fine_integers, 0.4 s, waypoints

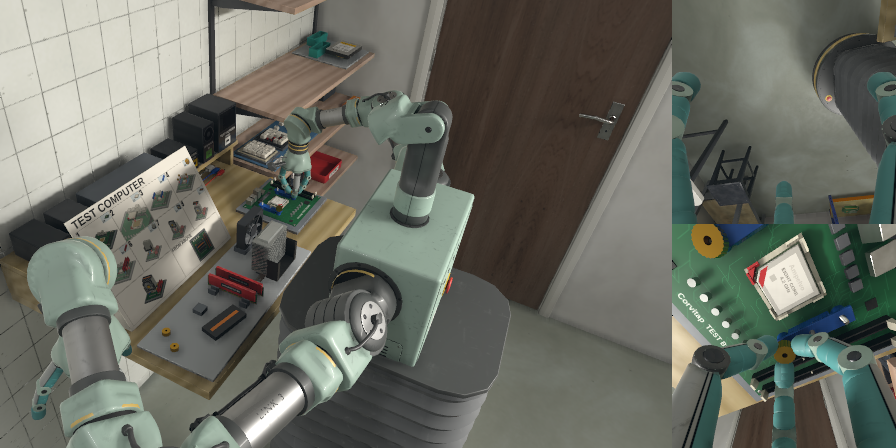R 474 -535 50, 0 0 -100, 50 -87 0, 15, tips 0 -15 147, 14 8 146, -13 8 146. L 328 427 307, 0 0 -100, 30 -95 0, 142, tips 0 82 147, 71 -41 147, -71 -41 147. Base. Camera -89 765 1011, 24 -76 -60, -92 -38 12
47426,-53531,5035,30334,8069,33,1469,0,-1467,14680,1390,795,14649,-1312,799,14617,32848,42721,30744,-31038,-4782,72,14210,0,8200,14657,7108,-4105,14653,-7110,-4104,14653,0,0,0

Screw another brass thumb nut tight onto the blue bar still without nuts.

47462,-53573,4998,30342,-8123,19,0,0,-588,14202,319,211,14078,-412,189,14127,32866,42742,30731,-31048,-4784,76,14210,0,8202,14656,7109,-4106,14652,-7109,-4104,14653,-62,-38,-4
